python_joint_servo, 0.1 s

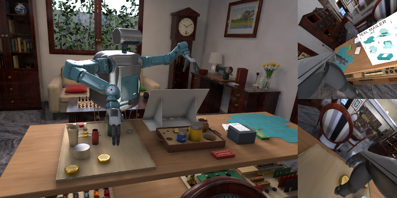R joints 115 77 -124 91 56 -59 76, 508 -573 933, 1 0 -100, 66 -75 0, 75, tips 15 2 124, 23 92 126, 6 92 125. L joints 100 76 -62 113 86 -85 27, 468 360 1151, 0 0 -100, -99 17 0, 96, tips 15 12 123, 23 -106 124, 6 -106 125. Torso joints 295. Base. Camera 1103 -1250 1391, -51 81 -28, 84 55 6
right.servo_j([2.012, 1.351, -2.160, 1.580, 0.980, -1.022, 1.331])
right.gripper.move(0.075)
right.move_thumb(0.015, 0.002, 0.124)
right.move_index(0.023, 0.092, 0.126)
right.move_middle(0.006, 0.092, 0.125)
left.servo_j([1.747, 1.334, -1.078, 1.973, 1.496, -1.481, 0.466])
left.gripper.move(0.096)
left.move_thumb(0.015, 0.012, 0.123)
left.move_index(0.023, -0.106, 0.124)
left.move_middle(0.006, -0.106, 0.125)
torso.move(0.295)
base.move(0.000, 0.000, 0.000)

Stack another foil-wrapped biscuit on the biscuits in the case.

right.servo_j([1.957, 1.343, -2.155, 1.473, 0.990, -1.033, 1.409])
